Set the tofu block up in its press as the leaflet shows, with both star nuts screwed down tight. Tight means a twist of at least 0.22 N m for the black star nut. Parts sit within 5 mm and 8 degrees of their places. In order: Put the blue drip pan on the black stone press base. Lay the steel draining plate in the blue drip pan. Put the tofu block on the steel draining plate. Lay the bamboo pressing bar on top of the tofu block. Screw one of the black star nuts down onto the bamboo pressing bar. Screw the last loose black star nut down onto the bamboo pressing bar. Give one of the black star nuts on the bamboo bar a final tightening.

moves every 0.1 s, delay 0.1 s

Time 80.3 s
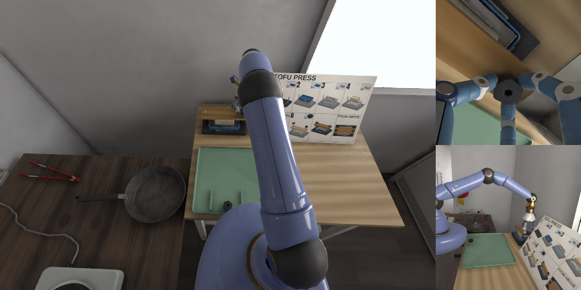C556 R528667409500600500600500504028t500478646i519510646m481511646e521575333

R500498500500555500500
R500499499500555500500e486505499
R500499499500551500500
R500498500500531499500
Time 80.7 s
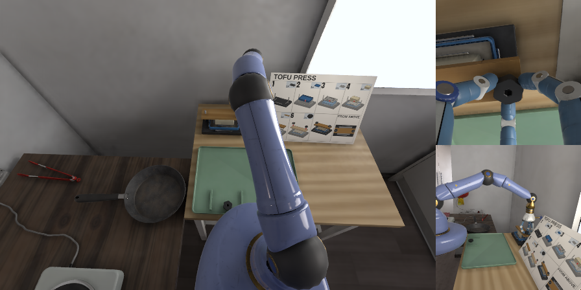C556 R528667409499600500563501422028t500478646i519510646m481511646e514578333

R500498500500511499500
Ri485490492
hold
hold
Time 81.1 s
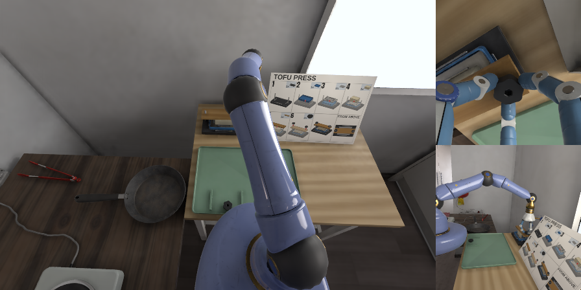C556 R528667409500600500547500412028t500478646i519510646m481511646e514578333

hold
hold
R500497499
hold
R501497500
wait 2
R500497500500495500500t500507497i492495496m508495496
R500497499500487500500t500499500i500499500m501500500
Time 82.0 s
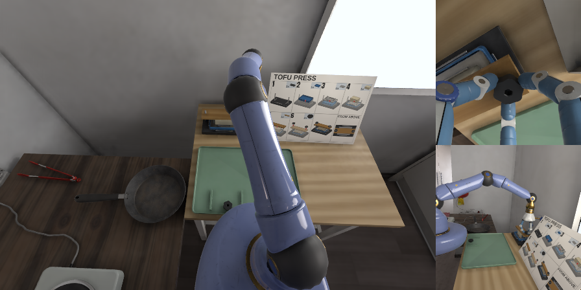C556 R528667409500600500548500412028t500478646i519510646m481511646e514578333

R500497499500469500500i501500500m500501500
R500498500500452501500t500499500i502500500m499501500
R500500500500443501500t500499500i502501500m498502500
R500500500500442500500t500498500i502501500m498502500
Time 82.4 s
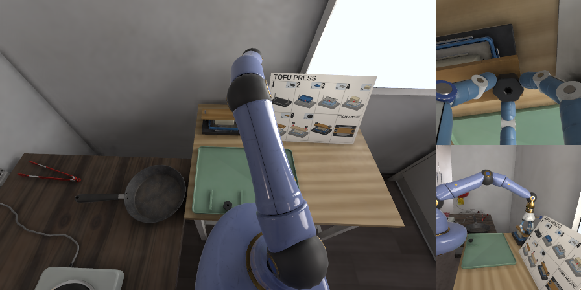C556 R528666409500600500581500441032t500476647i521512647m479511647e517577333

R500500499500443500500t500495500i504503500m496503500
R500500500500443500500m497502500
R501500500500443500500
R500500500500442500500
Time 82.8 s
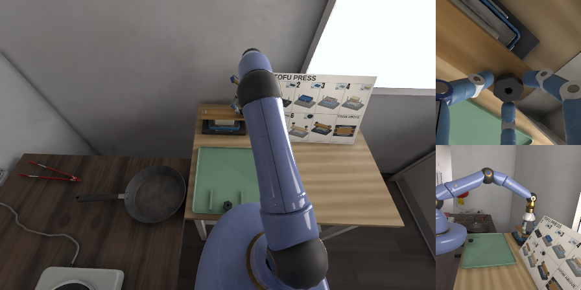C556 R528666409500600500593500536041t500471647i524514647m475514647e523574333

R500500500500442501500
R500500500500443501500
R500500500500442500500
R500500500500442500500
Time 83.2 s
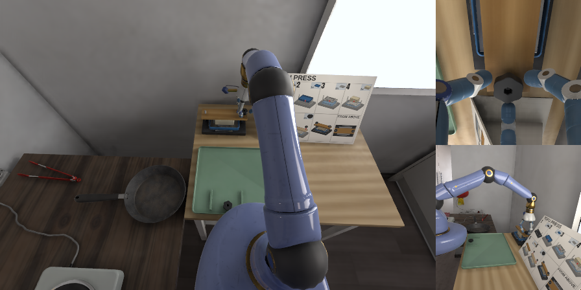C556 R528666409499600500542500591042t500471647i525514647m475514647e527573334

R500499500500443500500
R500500500500442500500
R500500500500442500500
R500500500500443500500
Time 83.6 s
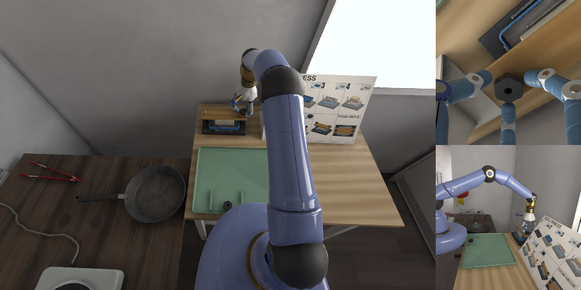C556 R528666409500600500456500590042t500471647i525514647m475515647e532573334

R500500499500442500500
R500500499500442500500
R500500500500442500500e509502501
R500500500500443501500
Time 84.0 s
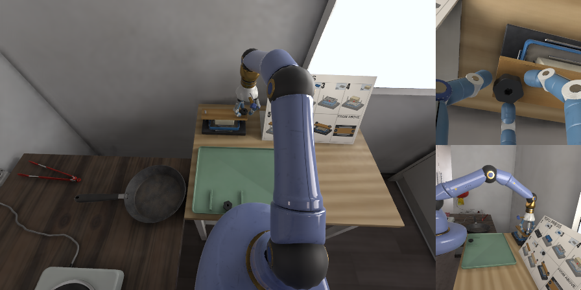C556 R528666409500600500403500523042t500471647i525514647m475515647e538573334

R500500500500443501500
R500500500500443500500
R500500500501442500500
R500500500501442500500
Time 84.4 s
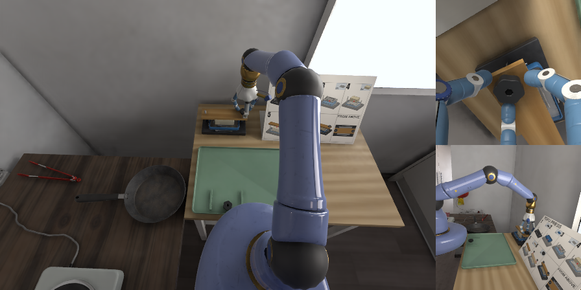C556 R528666409500600500420500440042t500471647i525514647m475515647e543575335

R500500500500443500500
R500500500500446500500
R500500500500467500500
R500500499500489500500
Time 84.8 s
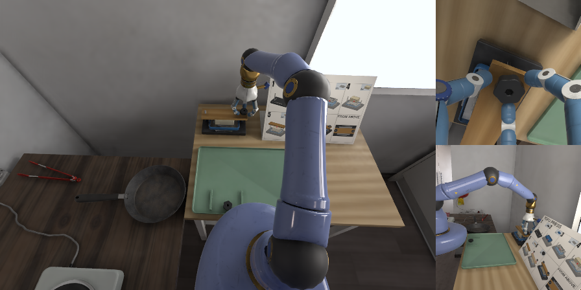C556 R528666409500600500499500400042t500471647i525514647m475515647e548577335

hold
hold
hold
hold
R500500500
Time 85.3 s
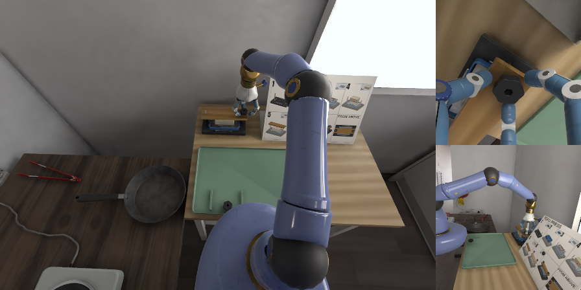C556 R528666409500600500503500400042t500471647i525514647m475515647e548577335

R500501500
hold
hold
hold
R501499500500503500500t500505500i495497500m504497500
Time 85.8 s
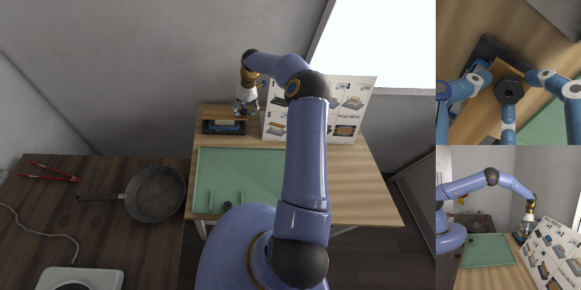C556 R528667409500600500503500400042t500471647i525514647m475515647e548577335

R501499500500508500500
R500499500500517500500t500505500i495497500m504497500
R499499500500526500500t500505500i495497500m505498500
R500499500500538500500t500505500i495497500m501500500
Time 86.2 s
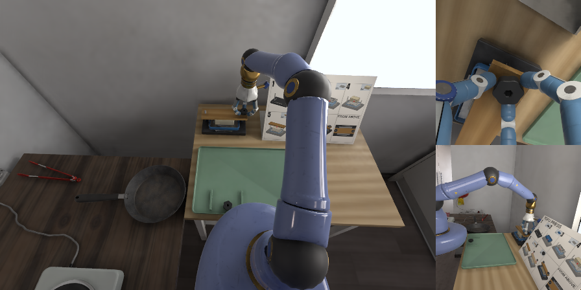C556 R528666409500600500484500401032t500476647i521512647m478512647e548576335

R500500500500550500500t500501499i498499499m501499499
R500500500500555500500t500505498i492496496m507495497
R499500500500556500500t500510495i486494492m514490493
R500499500500556500500t500513494i481492490m517489491
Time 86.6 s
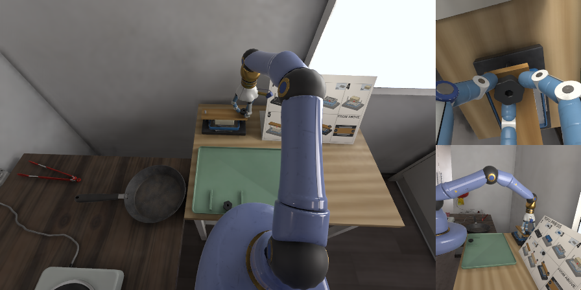C556 R528667409500600500415500447028t500478646i520510647m480512646e542574335

R500499500500556500500
R500499500499556500500
R500498500499556500500
R500499501500555500500i482493491
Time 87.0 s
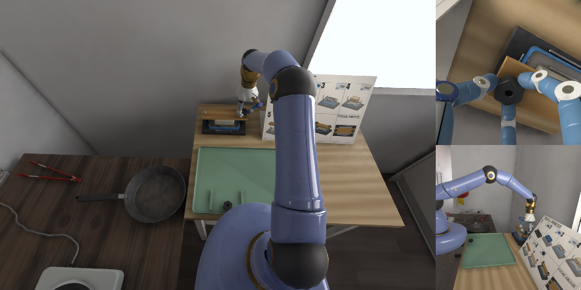C556 R528667409499600500402499519027t500479646i519510646m481512646e539574334

R500499500500556499500
R500498500500556500500
R500499501500557500500
R501498501500556500500
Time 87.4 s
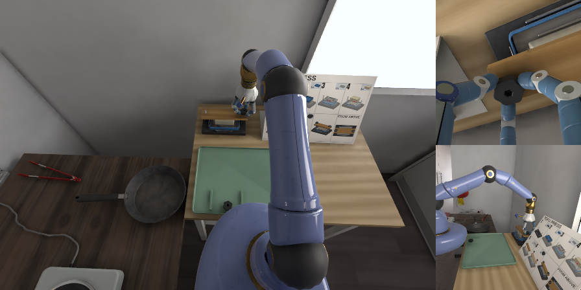C556 R528667409499600500460500591027t500479646i519510646m481511646e532573334

R501498501500556500500
R501499500500555500500
R501498500500556500500
R501498500500556500500
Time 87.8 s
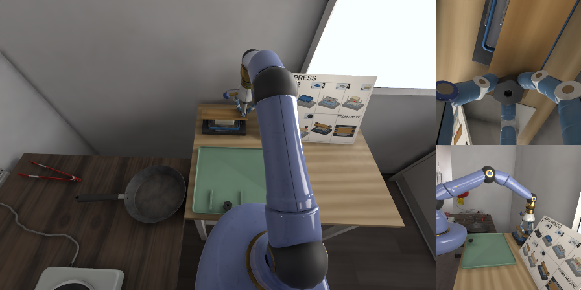C556 R528667409499600500532500595027t500478646i519510646m481511646e529573334

R501498500500556499500
R501498500500555499500
R501498500500556500500
R501498500500556500500i482494492e486504499
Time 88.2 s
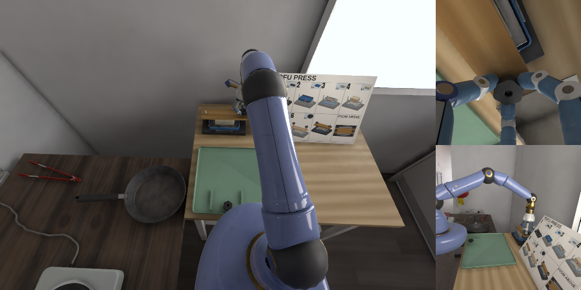C556 R528667409500600500592500538027t500478646i519510646m481511646e523575333

R501498499500556500500
R501498499500557500500
R501498499500556500500
R501498499500556499500
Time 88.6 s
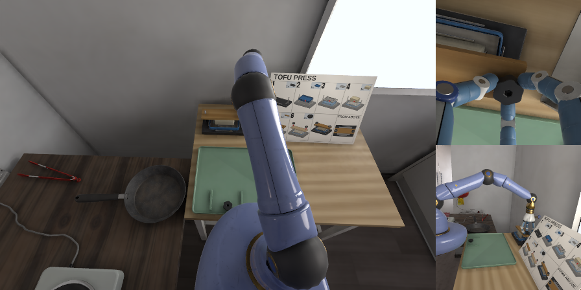C556 R528667409499600500589501455027t500478646i519510646m480511646e518577333

R500498499500551499500
R500498499500532500500
R500498499500511500500
hold
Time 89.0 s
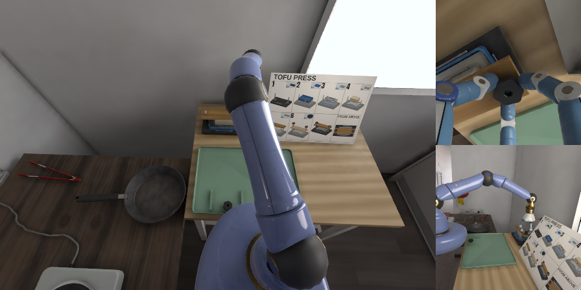C556 R528667409500600500547500412027t500478646i519510646m480511646e514578333

hold
R500498499500495500500t500510496i486495494m512493494
R500498499500487500500t500503499i495498498m504498498
R500498499500469500500t500499500i501500500m500501500
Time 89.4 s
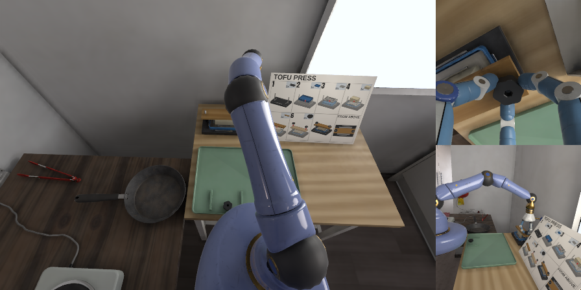C556 R528667409500600500552500415028t500478646i518511646m480510646e514578333

R500499499500452500500t500499500m500501500
R500499500500445500500t500498500i502500500m499502500
R500500500500443500500i502500500m498502500
R501500500500443500500t500496500i505502500m496503500
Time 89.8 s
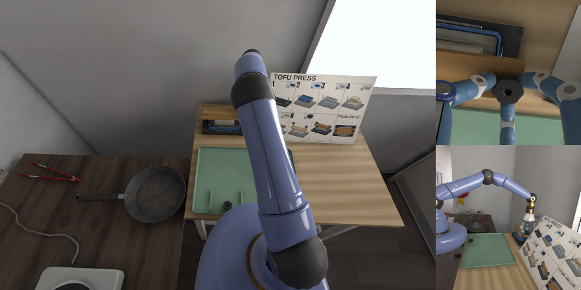C556 R528667409500600500595500470033t500475647i521512647m478512646e518576333

R500499500500443500500i504503500m497502500
R500499500500443500500
R500500500500444500500
R500500500499443500500t500499500m500501500e509499501
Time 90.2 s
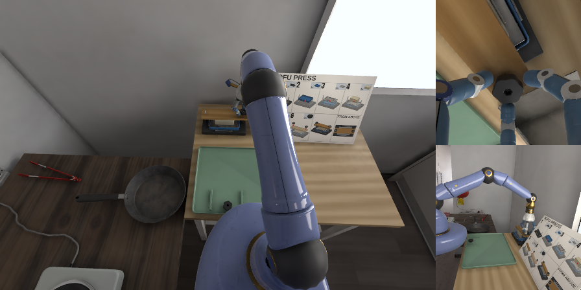C556 R528667409500600501584500554041t500472647i525514647m475514646e523574333

R500500500499443500500
R500500500500443501500
R500500500500443501500
R501500500500443500500
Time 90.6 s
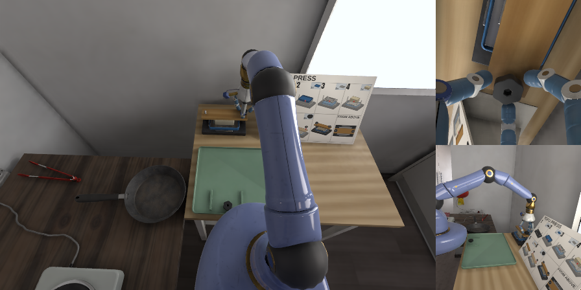C556 R528667409500600500503500600042t500471647i525514647m475515646e529574334

R500500500500443500500
R500500499500443500500
R500500499500443500500
R500500500500444500500
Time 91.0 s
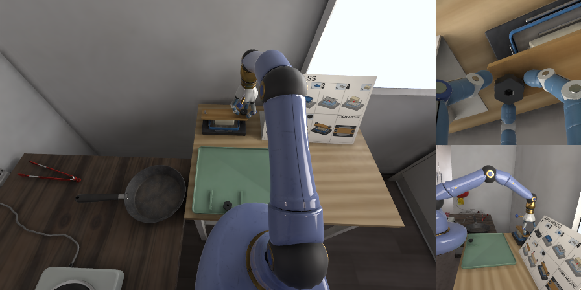C556 R528667409500600500425500566042t500471647i525514647m475515646e535573334

R500500500500444500500
R500500500500444500500
R500500500500443500500
R500500500500444500500
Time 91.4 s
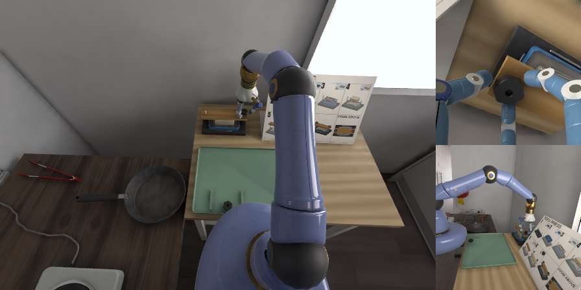C556 R528667409500600500400500497042t500471647i525514647m475515646e539574335

R500500500500443500500
R500500500500443500500
R500500500500443501500
R500500500500443501500
